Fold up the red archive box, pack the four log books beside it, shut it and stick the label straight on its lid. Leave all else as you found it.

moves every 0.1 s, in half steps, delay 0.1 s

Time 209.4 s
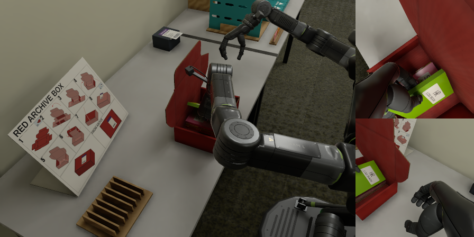C544 R556675526497591458400500508039t515520624i521574625m504574625r487575622l472577610e651666535 L526691460514573567540434564007t516465625i521443626m504444625r488446622l472445609e536635367

hold
hold
L500502496497500503500t499484494i499509496m500501499r500503499l500501500
L498508495493500506500t499494499i500503499m500501500r500501500
L500510496489500506500t500501500i500499500m500499500r500499500l500499500
L500510496490498504500t500501500i500499500m500499500r500499500l500498500
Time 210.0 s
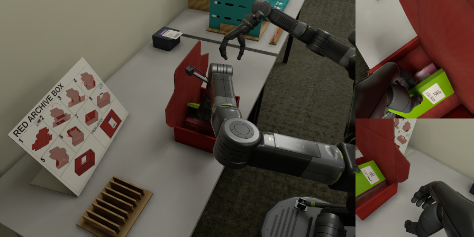C544 R556675526497591458400500508039t515520624i521574625m504574625r487575622l472577610e651666535 L525692460513575565541437565009t516466625i521442626m504443625r487445622l472445609e536635368

L502508496490500504500t500502500i500499500m500498500r500498500l500498500
L502508496490500504500t500502500i500498500m500497500r500497500l500498500
L502508496489500506500t500505500i500494500m500494500r500493500l500493500
L502510494489500506500t499510499i500487499m500490500r500489499l500486500
L499510491490500504500t499513499i500487499m500487500r500486500l501483499
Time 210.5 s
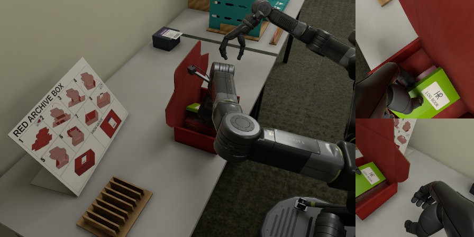C544 R556675526497591458400500508039t515520624i521574625m504574625r487575622l472577610e651666535 L525695459510581558543444571017t516470625i521438626m504439625r487441622l472440610e537634372

L497510490490500504500t500514500i499484499m500486500r500484500l501483499
L497510490490500504500t500508500i499488499m500490500
L497510490489500506500i499492499r500493500l500495500
L498506488489500506500i500498500m500498500
L497502486490500504500i500503501
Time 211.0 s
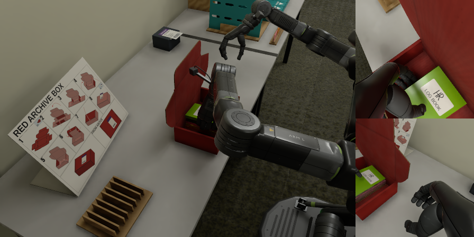C544 R556675526497591458400500508039t515520624i521574625m504574625r487575622l472577610e651666535 L525698457506586550546453575052t515485624i520417625m504421626r487421622l473418609e538634375

L496500483490500504500i501505501
L496496483490500504500
L497472486
L498442484e506468492
L498418469e505456472
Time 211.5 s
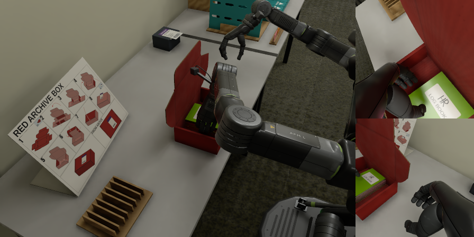C544 R556675526497591458400500508039t515520624i521574625m504574625r487575622l472577610e651666535 L523697454503590543547461579050t515486624i521421626m504421626r487420622l473418609e538632376

L497412455e506450459
L497438464e503472467
hold
L500496496
hold
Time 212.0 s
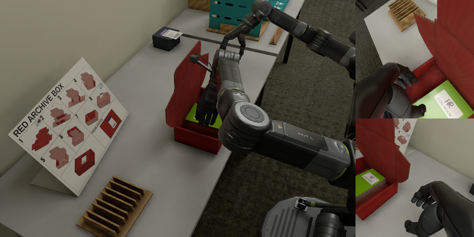C544 R556675525497591458400500508039t515520624i521574625m504574625r487575622l472577610e651666535 L523682447503590543547461579050t515486624i521421626m504421626r487420622l473418609e539624369

L501498498
R502470496499502502500t500505500i500496500m500495500r500495500l500496500 L491494481502502505500t500503500i500497500m500498500r500498500l500498500
R502426496501506503500 L473488450507506516500
R502386496501508503500t500505500i500496500m500495500r500495500l500496500 L456482423510508523500t500502500m500498500
R500372494501508503500t500499500i500501500m500499500r500497500l500496500 L450480412511510526500e501492397
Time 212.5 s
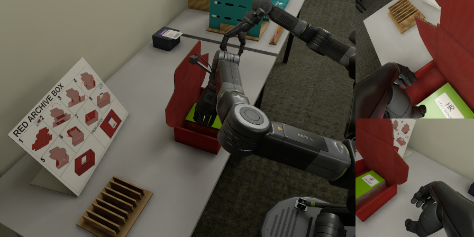C544 R556670526495591458400500510032t515523624i521571625m504570626r487571622l472574610e650664535 L520682444500590544550462578054t515488624i521419626m504419625r487419622l473416609e539624365

R490374487499508502500t501508498i500496499m500497499r500498500 L449480414509510525500
R474386479499508502500t500501500i500498500m500499500 L452480417509510525500
R451404461499506502500t500504500i500498500m500498500 L452482417510510523500
R429426442501506503500t501512497i500494499m500496499 L451482415509510525500
R414446430t500501500i500499500m500499500 L448482422511512526500
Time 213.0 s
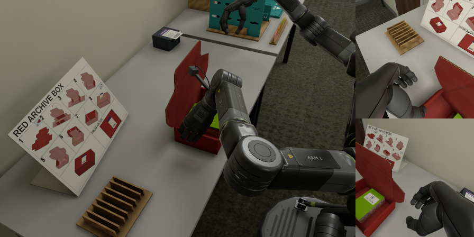C544 R551642522491590458401498516025t515527624i521568625m504567625r487568622l472570610e638650533 L507677424486584552564468570055t515488624i521418626m504418625r487418622l473416609e540624339

R409458428501504503500t499495501m500501500 L445484439510512528500e523520423
R407462427499504502500t499492502 L441488459510512528500
R408462430499504502500 L441492480512512529500
R414470430501504503500m500501500 L440494499512512529500
R423488434501504503500 L442496511512510529500
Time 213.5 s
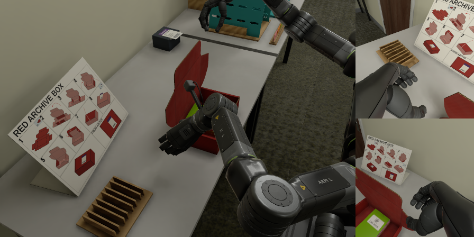C544 R529631505489590458402497519025t515527624i521567625m504567625r488568622l472570610e617639521 L493674412473574562577478560055t515488624i521418626m504418625r487418622l473416609e545630321

R446514443e464494466 L440498519511510531500
R469538459 L441498523511512531500e492518510
R488552471 L441498523512512529500
R496552479 L441496523512512529500
R500538485 L454502518510508523500
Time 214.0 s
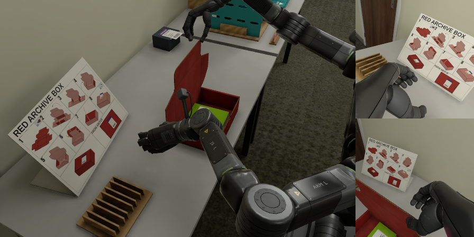C544 R516636492488590459402496521026t515526624i521567625m504567625r487568622l472570610e610639514 L477673416464560571586493550055t515488624i521418626m504418625r487418622l473416609e544635321

R499518491 L475500509
L494496504
hold
R506496500
hold
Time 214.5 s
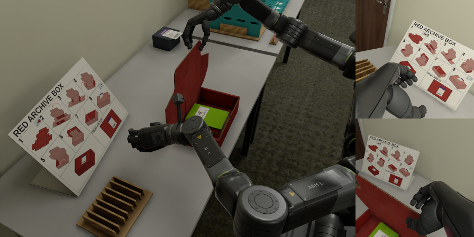C544 R515641490488590459402496521026t515526624i521567625m504567625r487568622l472570610e610643515 L470673418461553575589500546055t515488624i521418626m504418625r487418622l473416609e543639322

hold
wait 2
L504496502
R504496502 L503496503
hold
hold
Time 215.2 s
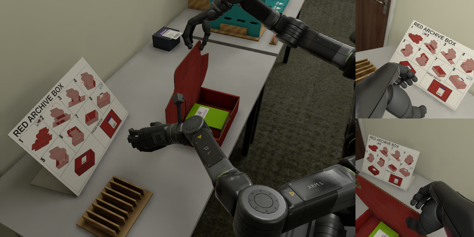C544 R515641490488590459402496521026t515526624i521567625m504567625r487568622l472570610e610643515 L470673418461553575588500547055t515488624i521418626m504418625r487418622l473416609e542639323

hold
Rt500502500i500499500m500498500r500497500l500497500
Rt500505500i500497500m500496500r500495500l500495500
Ri500497500m500496500r500494500l500494500
Rt500504500i500497500m500496500r500494500l500494500
Rt500504500i500497500m500496500r500494500l500494500
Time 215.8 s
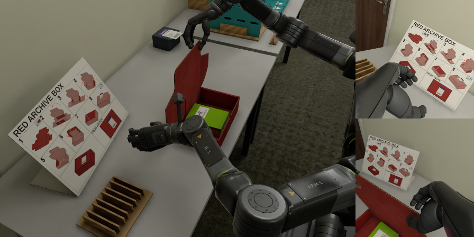C544 R515641490488590459402496521019t515530624i521565625m504564625r487563622l472565610e610643515 L470673418461553575588500547055t515488624i521418626m504418625r487418622l473416609e542639323

Rt500504500i500496500m500496500r500494500l500494500
Rt500504500i500496500m500495500r500494500l500494500
Rt500504500i500496500m500495500r500494500l500494499
Rt500504500i500496500m500495500r500495500
Rt500504500i500496500m500495500
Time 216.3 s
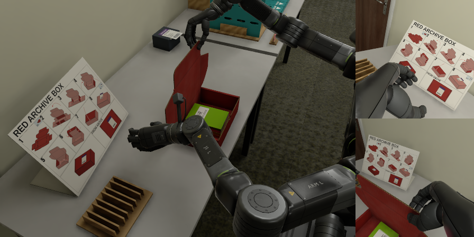C544 R515641490488590459402496521007t515536624i521559625m504557625r487554622l472555609e610643515 L470673418461553575588500547055t515488624i521418626m504418625r487418622l473416609e542639323

Rt500505500i500496500m500495500l500499500
Rt500502500i500496500
Rt500504498i500498499m500500499r500499500l500498500
Rt501512495i500495498m500498498
Rt502520492i499492496m500496497
Ri499491496
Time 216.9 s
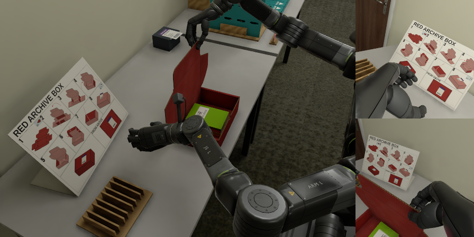C544 R515641490488590459402496521000t515540624i521556625m504553625r487550622l472552609e610643515 L470673418461553575588500547055t515488624i521418626m504418625r487418622l473416609e542639323

Ri499490496m500495498
hold
Rr500499499
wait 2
R504498500505502513500
R506498500513502527500
R509498499517500537500
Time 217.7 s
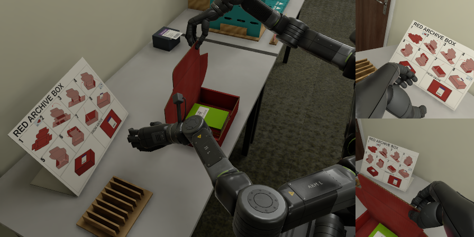C544 R515641490483590461403491522000t515541624i520556625m503552625r487550621l472551609e610643515 L470673418461553575588500547055t515488624i521418626m504418625r487418622l473416609e542639323

R509500499517498537500
R510502497515498537500
R510504497515500537500
R508506497515500537500t500515493i500488495m501495497
R507510499517500537500
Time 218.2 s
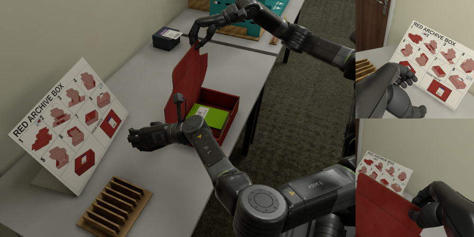C544 R516641490452584475412455517000t516543623i521558626m504552625r487549621l472551609e621656524 L470673418461553575588500547055t515488624i521418626m504418625r487418622l473416609e542639323

R507516499515500537500
R507520499515500537500t499514495i499485495
R505526498516500535500
R503532497518500535500t497512496i499484494e529558508
R501538498519500534500i499485494e528564501 Le500498500
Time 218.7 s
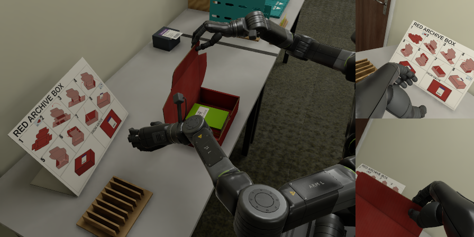C544 R517642490430570485429430510000t517544623i521561626m504553625r487549621l472551609e627666526 L471673418460553575588500547055t515488624i521418626m504418625r487418622l473416609e542639323

R498544499517500533500e525574493
R498546499517500533500t500513494i500485495
R498550499516500535500r501498499
R498548499516500535500 L502496501
R498548499516500535500
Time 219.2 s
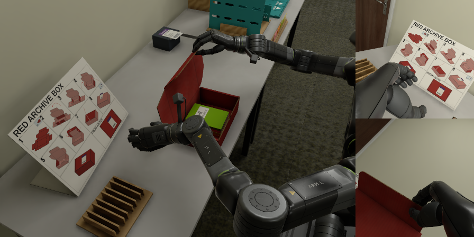C544 R517648490411546493454411498000t517546622i521561626m504555626r488551622l472551609e633682524 L470673419461553575588500547055t515488624i521418626m504418625r487418622l473416609e542639323

R499552497516500535500
R499560497516500535500
R498564499514500534500i499488496
R497560501514500534500
R496552500514502534500t501516493i499491497m501493497
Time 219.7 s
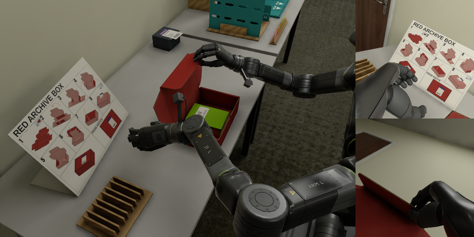C544 R517659490401515497486402483000t516543623i521557625m504555626r488552622l472551609e637709506 L470673419460553575588500547055t515488624i521418626m504418625r487418622l473416609e542639323

R496546500515502532500
R497534501509502521500
R497522501
hold
hold
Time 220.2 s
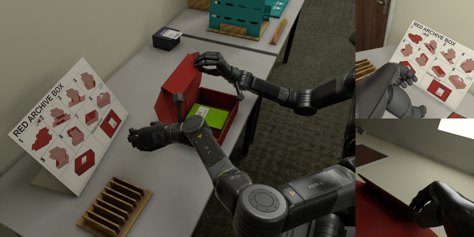C544 R517663490400498499503403476000t516542624i521557625m504556626r487553622l472551609e636716495 L470673418460553575588500547055t515488624i521418626m504418625r487418622l473416609e542639323

Rt502518492i500493498r501494497
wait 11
Rt503519492r501495497
hold
hold
R496498500493498484500
R498488499487500473500
R509474495486500471500
R522466489487500475500r500496498
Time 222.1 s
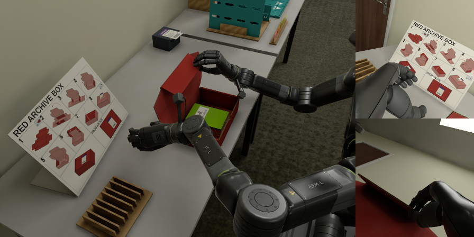C544 R517662490400505498496402479000t517543624i521557626m504556626r488553621l472551609e637714499 L470673419461553575588500547055t515488624i521418626m504418625r487418622l473416609e542639323

R529456486488500476500
R530452484488500476500
R522466489492500482500
hold
hold
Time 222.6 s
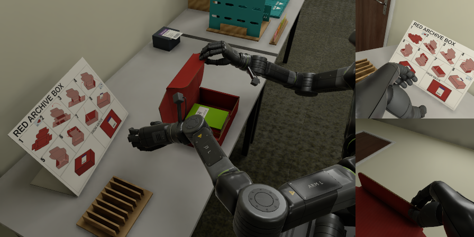C544 R523653487403523497477403487000t517544623i521558626m504554626r487551620l472551609e640704513 L470673419460553575588500547055t515488624i521418626m504418625r487418622l473416609e542639323

Ri499491497r501499500
hold
R503496497498500495500t501509496i500495498m500496498r500499500
R506488496493500486500t500499500i501500500m500499500r499500500
R512484496490500483500i500501500m500501500r499501499l500501500
R517482496493500484500t500499500i500502500m500502500r500502500l500502500
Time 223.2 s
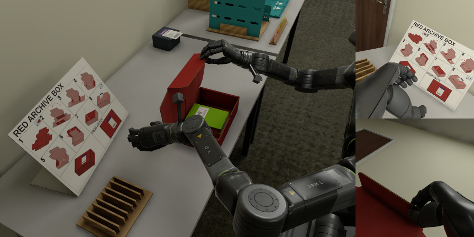C544 R524652487404528497473404489000t517543623i521559626m504555626r487552621l472551609e640701515 L470673419461553575588500547055t515488624i521418626m504418625r487418622l473416609e542639323

R527484498496500490500t500499500i500502500m500503500r500503500l500503500
R539482501t500498500i500503500m500503500r500503500l500503500e524478525
R553480509494502498500t499490501i500507500m500508500r500509500l500509500
R560478516490504498500t499484501i500511500m500512500r500515501l499514501
R556482527481508494500t498480500i500514499m500515499r500519501l500516501
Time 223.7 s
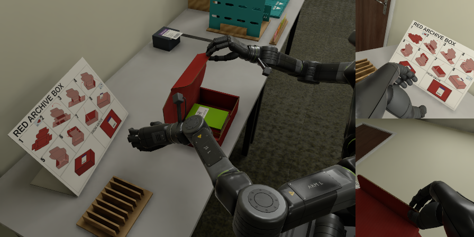C544 R531649487407535496465407494008t517538624i521564626m504560626r487557620l473557609e644695522 L470673418461553575588500547055t515488624i521418626m504418625r487418622l473416609e542639323

R541490536473512493500t499480500i500515499m500517499r500519501l500520500
R528496542467514491500t499486500m500512500l500513500
R521500543465514490500i500505500r500507500l500510499
R519500543465514490500
R519500543465516490500
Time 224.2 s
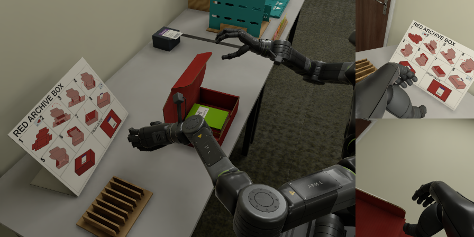C544 R540647495409540495460410518053t515513624i521582625m504581625r487581622l472582609e651696522 L470673419461553575588500547055t515488624i521418626m504418625r487418622l473416609e542639323

R519500543465516490500
R519502544465516490500e502500501
R514506545465516490500
R510510545465516490500
R503514545465514490500
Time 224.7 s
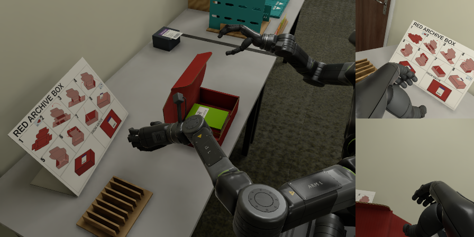C544 R544648506412546494457424549055t515512624i521582625m504582626r487583622l472584609e651698522 L470673419461553575588500547055t515488624i521418626m504418625r487418622l473416609e542639323

R499518545465514490500
R492524546465516490500
R485528546466516488500
R482532544466516488500
R482532544465514490500
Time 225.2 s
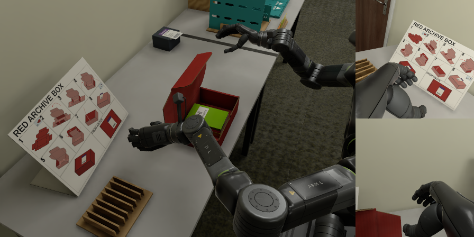C544 R543654517415552490459447574055t515512624i521582625m504582626r487583622l472584609e648699520 L470673419460553575588500547055t515488624i521418626m504418625r487418622l473416609e542639323

R481534546465514490500
R483534547467516491500
R481534546465516490500
R482534544465516490500
R479534545465516490500e474490496
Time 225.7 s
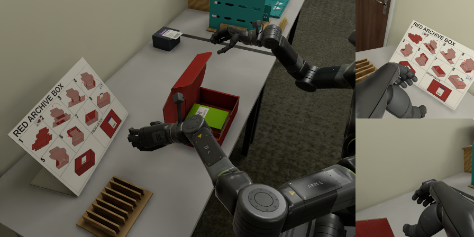C544 R538663528418555485466474591055t515512624i521582625m504582626r487583622l472584609e642700517 L470673419461553575588500547055t515488624i521418626m504418625r487418622l473416609e542639323

R479536545467516491500
R462536539471512492500
R433534522479508493500
R428526507489506495500
R455512499
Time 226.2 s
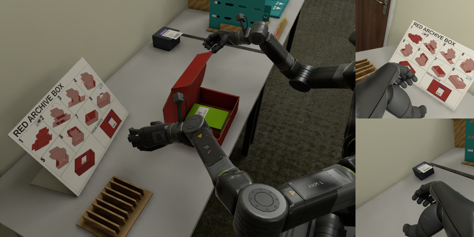C544 R529672538420556479475502597055t515512624i521582625m504582626r487583622l472584609e633697515 L471673419460553575588500547055t515488624i521418626m504418625r487418622l473416609e542639323

hold
hold
hold
R498498478 L510500523499500497500
R493498454500502500500 L519502544497500492500
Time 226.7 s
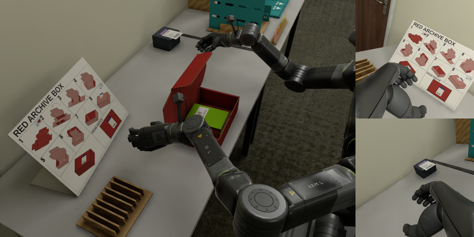C544 R523674538420557479477503597055t515512624i521582625m504582626r487583622l472584609e628696513 L471673419460553575588500547055t515488624i521418626m504418625r487418622l473416609e542639323

R494498441500504500500 L529500551497500492500e484486543
R502496449 L530496536498498495500e491482533
R510496459502504501500 L534496516499494497500e496492516
R520492467501506503500 L540494503498492499500e498494510
R527498470500508500500 L545498497498490499500
